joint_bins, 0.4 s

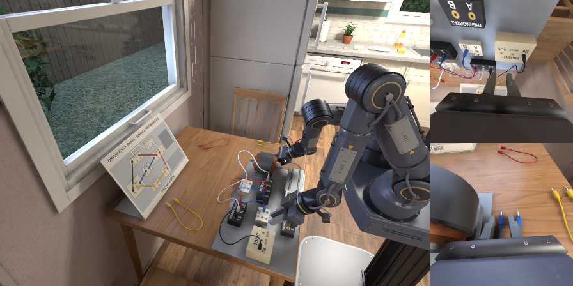R joints -32 95 -47 115 0 -64 -142, 507 -189 17, 80 4 -60, 6 -100 1, 29. L joints -5 37 -36 136 -29 -34 7, 414 296 143, 60 -1 -80, 1 100 0, 22. Torso joints 574. Base. Camera 415 902 837, 28 -78 -56, -94 -35 2

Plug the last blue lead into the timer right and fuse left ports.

128 129 128 127 129 128 128 0 128 128 128 128 128 128 128 52 128 128 128 128
